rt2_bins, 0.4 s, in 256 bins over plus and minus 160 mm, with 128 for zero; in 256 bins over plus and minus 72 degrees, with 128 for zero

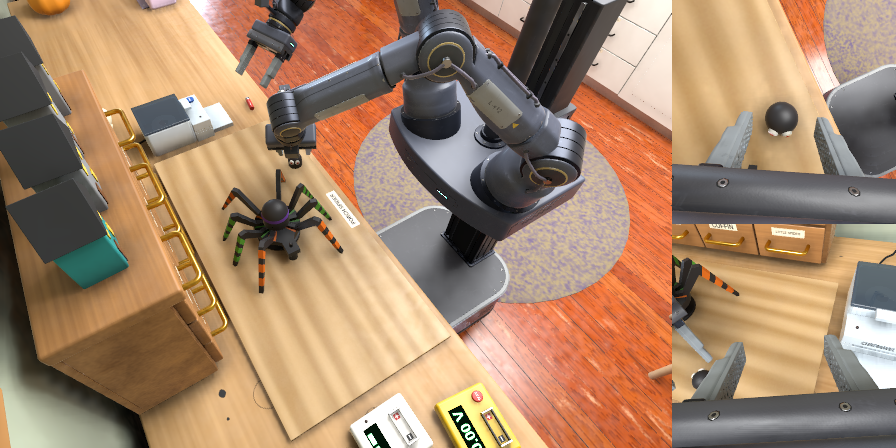R 472 -363 187, 77 28 -57, 35 -94 0, 72. L 458 -196 69, -22 -40 -89, -87 48 0, 56. Base. Camera 769 497 821, -31 -49 -82, -85 53 0

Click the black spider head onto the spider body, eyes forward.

0 128 128 128 128 128 128 89 126 122 104 128 128 126 124 128 128 128
